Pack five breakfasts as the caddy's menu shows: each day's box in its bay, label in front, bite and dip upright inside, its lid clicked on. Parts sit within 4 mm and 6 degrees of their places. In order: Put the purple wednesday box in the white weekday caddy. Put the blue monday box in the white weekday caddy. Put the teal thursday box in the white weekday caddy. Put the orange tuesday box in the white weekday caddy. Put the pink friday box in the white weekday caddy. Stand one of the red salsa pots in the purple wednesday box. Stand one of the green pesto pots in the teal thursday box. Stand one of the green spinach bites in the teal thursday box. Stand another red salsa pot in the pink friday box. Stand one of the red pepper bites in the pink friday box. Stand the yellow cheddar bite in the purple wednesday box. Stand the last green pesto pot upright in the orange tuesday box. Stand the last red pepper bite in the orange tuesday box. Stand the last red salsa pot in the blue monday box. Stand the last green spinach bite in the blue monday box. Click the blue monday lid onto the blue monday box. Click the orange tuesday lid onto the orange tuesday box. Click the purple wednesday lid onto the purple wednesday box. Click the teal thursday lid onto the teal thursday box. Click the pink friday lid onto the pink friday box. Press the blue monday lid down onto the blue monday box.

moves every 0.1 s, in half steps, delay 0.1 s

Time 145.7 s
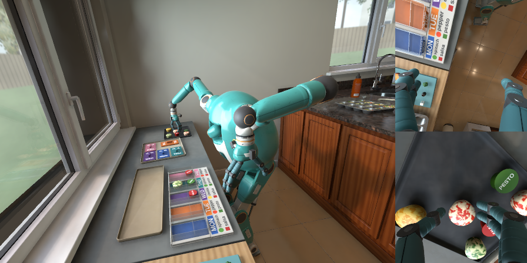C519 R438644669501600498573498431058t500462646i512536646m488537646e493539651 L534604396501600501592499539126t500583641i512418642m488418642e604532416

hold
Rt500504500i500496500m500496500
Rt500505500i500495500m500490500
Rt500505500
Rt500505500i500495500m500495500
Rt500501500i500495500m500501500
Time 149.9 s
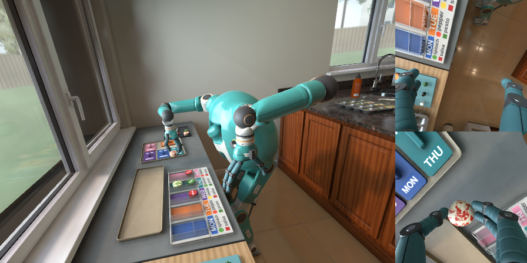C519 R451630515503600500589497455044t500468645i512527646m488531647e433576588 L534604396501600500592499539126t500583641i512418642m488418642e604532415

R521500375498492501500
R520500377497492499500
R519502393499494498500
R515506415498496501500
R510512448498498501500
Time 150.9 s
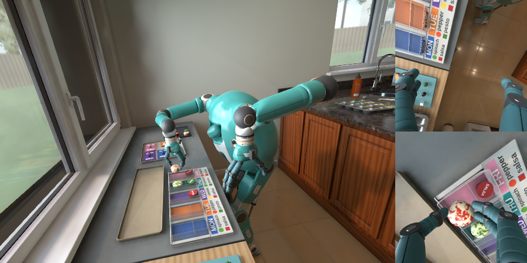C519 R457633481502600499592498461044t500468645i512527646m488531647e437579554 L535604396501600501592499539126t500583641i512418642m488418642e604532416

hold
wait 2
R503512501
R503524501
R503530501
R501530502
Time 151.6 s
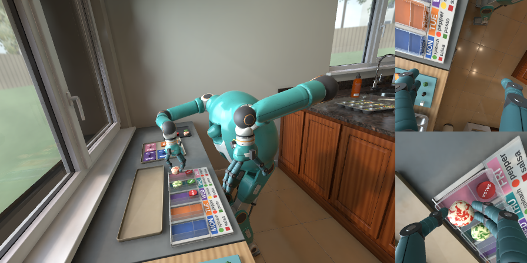C519 R457637481502600499592498461044t500468645i512527646m488531647e437582554 L534604396501600501592499539126t500583641i512418642m488418642e604532416

R500526500
R500520500
R500512500
hold
hold
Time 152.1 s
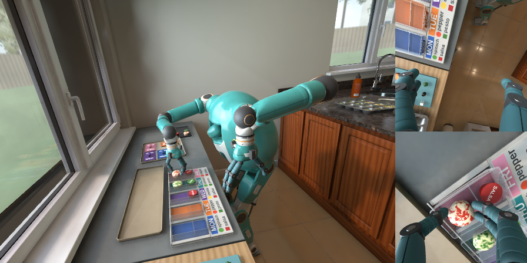C519 R457642481502600499592498461044t500468645i512527646m488531647e437584554 L535604396501600501592499539126t500583641i512418642m488418642e604532416

hold
Rt500502500m500497499
Rt500499500m500499500
Rt500498500i500502500m500502500
Rt500498500i500503500m500502500
hold
Ri500504500
hold
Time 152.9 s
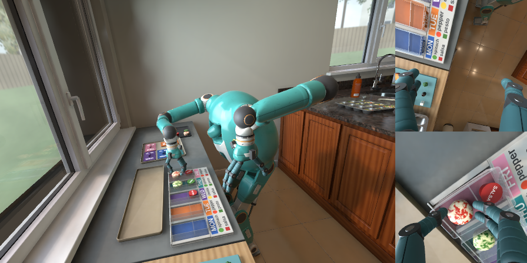C519 R457642481502600499592498461050t500466645i512532646m488534647e437584554 L535604396501600501592499539126t500583641i512418642m488418642e604532416

Rm500499500
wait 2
R500488500
R500472500
R501448502
R500430509t500496500i500505500m500504499e493456503
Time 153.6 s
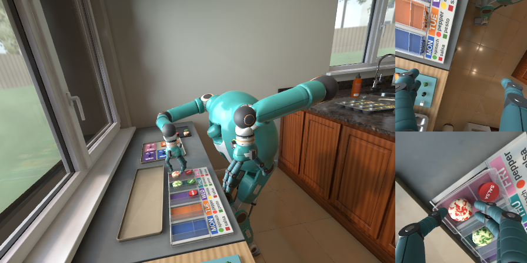C519 R457636481502600499592497461050t500466645i512532646m488533647e437581554 L534604396501600501592499539126t500583641i512418642m488418642e604532416

R493436543501502502500
R483454582m500504500
R478480610502504499500
R475496622502504499500
R475504627502504499500
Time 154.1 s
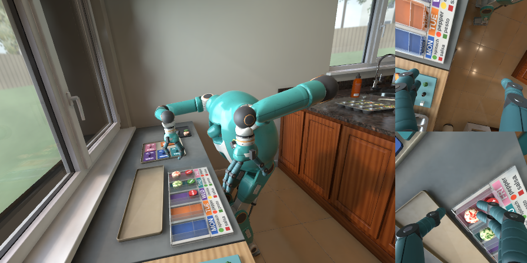C519 R453625504502600499591498458058t500462645i512537646m488537647e433575576 L534604396501600501592499539126t500583641i512418642m488418642e604532415

R477504626500504500500
R477506626500504500500e523482636
R477506626502504499500
R475504627502506499500
R475506627502506499500
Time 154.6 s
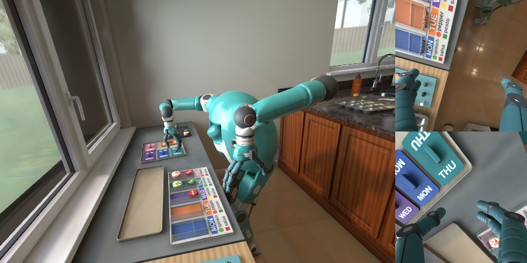C519 R446627539502600499589498454058t500462645i512537646m488537647e441571614 L534604396500600501592499539126t500583641i512418642m488418642e604532416

R477506626502504499500
R476504624500504500500
R474504625500504500500
R474504625502504499500
R474504625502506499500
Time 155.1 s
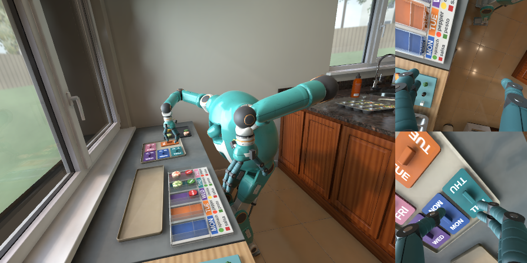C519 R440628574503600499587497451058t500462645i512537646m488537647e466555642 L535604396500600501592499539126t500583641i512418642m488418642e604532416

R474504625
R475504627501504502500
R475504627501506502500e571446512
R474504625
R473504623500504500500
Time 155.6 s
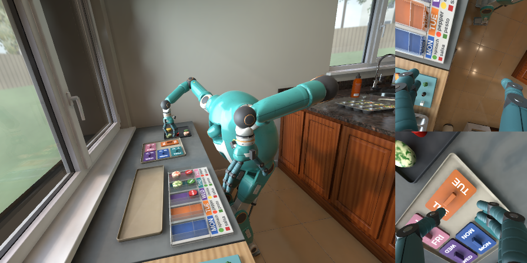C519 R433629609502600499585498447058t500462645i512537646m488537647e487538648 L535604396501600501592499539126t500583641i512418642m488418642e604532416

R474504625500504500500
R474504625500504500500
R474504625500504500500
R475506627501504502500
R474506625501504502500
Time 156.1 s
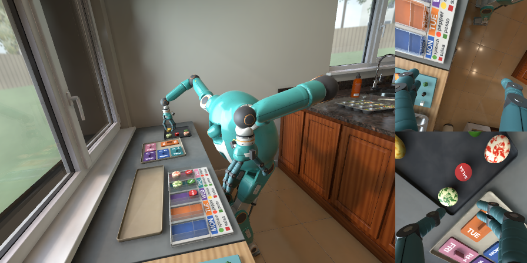C519 R427630644502600498582497443058t500462645i512537646m488537647e491535649 L535604396500600501592499539126t500583641i512418642m488418642e604532416

R474506625502504499500
R474506625502504499500
R474504621501504502500
R479504601501504502500
R483504582
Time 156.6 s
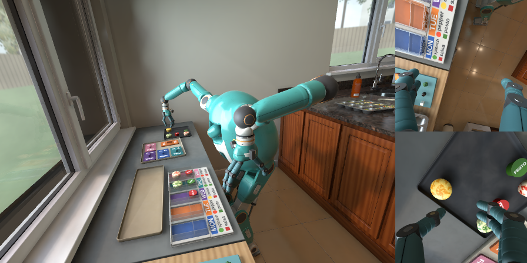C519 R421632676502600498580497440058t500462645i512537646m488537647e483544649 L534604396500600501592499539126t500583641i512418642m488418642e604532416

R488502558503502501500
R491500539
R494500522
R499500512
R500500504
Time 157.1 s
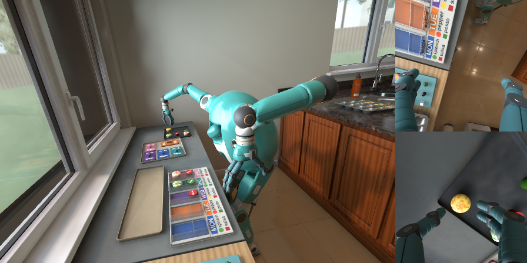C519 R419632686502600499579498439058t500462645i512537646m488537647e478550649 L534604396501600501592499539126t500583641i512418642m488418642e604532416

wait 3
R500500500
hold
hold
R500514500
R500528500498502501500
R500540500
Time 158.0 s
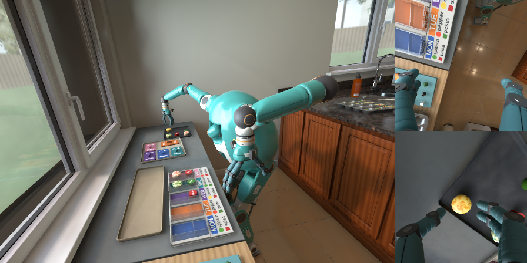C519 R419634686502600499579498439058t500462645i512537646m488537647e477551649 L535604396501600501592499539126t500583641i512418642m488418642e604532416

R501544502
R498538501
R500528500
R499516498
hold
